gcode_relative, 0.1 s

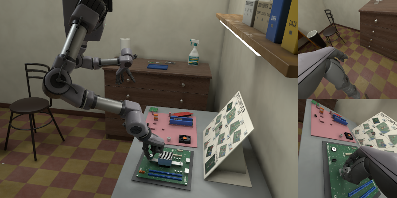R 292 -402 51, -1 0 -100, 85 52 -1, 5, tips 15 33 124, 22 61 126, 5 44 64, -12 41 57, -27 39 52. L 218 360 139, 38 3 -92, 69 -67 27, 96, tips 15 12 123, 26 -105 124, 5 -106 125, -16 -106 122, -40 -102 103. Base. Camera 143 -1356 713, 12 92 -38, 99 -11 4

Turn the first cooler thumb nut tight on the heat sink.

T1 G91 G1 X0.1 Y-0.3 Z0.0 A0.0 B-0.1 C-9.2 S0.0
